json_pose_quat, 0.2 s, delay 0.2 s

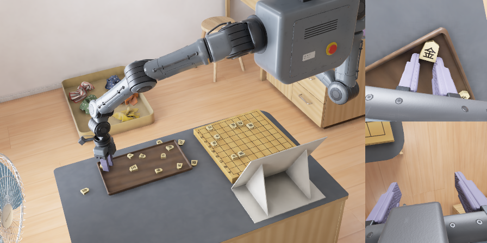R 376 -168 194, 25 21 -95, 97 -3 25, 94. L 339 683 19, 0 0 -100, 72 -70 0, 25. Base. Camera -1150 994 1305, 74 -33 -59, -45 -89 -7
{"right": {"position": [0.376, -0.168, 0.194], "rotation": [0.016, 0.699, 0.696, 0.164], "gripper": 0.094}, "left": {"position": [0.339, 0.683, 0.019], "rotation": [0.000, 0.921, 0.390, 0.000], "gripper": 0.025}, "base": [0.000, 0.000, 0.000]}

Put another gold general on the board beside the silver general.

{"left": {"position": [0.337, 0.680, 0.042], "rotation": [0.000, 0.922, 0.388, 0.000], "gripper": 0.019}}
